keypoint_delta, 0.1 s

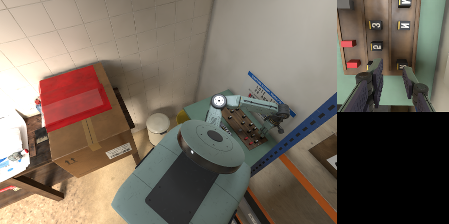R 652 1120 605, -1 100 0, 89 1 45, 30. Base. Camera 1209, 0 82 57, 100 0 0

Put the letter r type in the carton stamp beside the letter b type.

R520528499502501500502499500 B500500500
